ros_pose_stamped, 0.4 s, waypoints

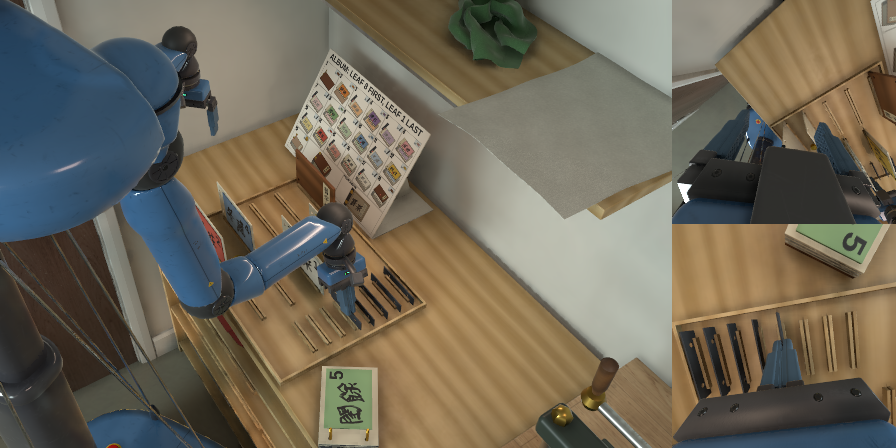R 404 -386 849, -14 -23 -96, -87 48 1, 1. L 596 125 1025, 0 0 -100, 26 -96 0, 94. Base. Camera -505 -810 2136, 62 31 -72, 46 -89 1
right_pose: {position: {x: 0.4043, y: -0.3859, z: 0.8488}, orientation: {x: 0.504, y: -0.853, z: 0.062, w: 0.119}}
right_gripper: {position: 0.0013}
left_pose: {position: {x: 0.5965, y: 0.1250, z: 1.0253}, orientation: {x: 0.991, y: 0.133, z: 0.001, w: 0.001}}
left_gripper: {position: 0.0940}
base: {forward: 0.0000, left: 0.0000, turn_left: 0.000}

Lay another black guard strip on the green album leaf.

right_pose: {position: {x: 0.3407, y: -0.4119, z: 0.8774}, orientation: {x: 0.589, y: -0.771, z: 0.004, w: 0.241}}
right_gripper: {position: 0.0000}
left_pose: {position: {x: 0.5967, y: 0.1245, z: 1.0256}, orientation: {x: 0.991, y: 0.133, z: 0.003, w: 0.000}}
base: {forward: 0.0001, left: 0.0000, turn_left: 0.001}
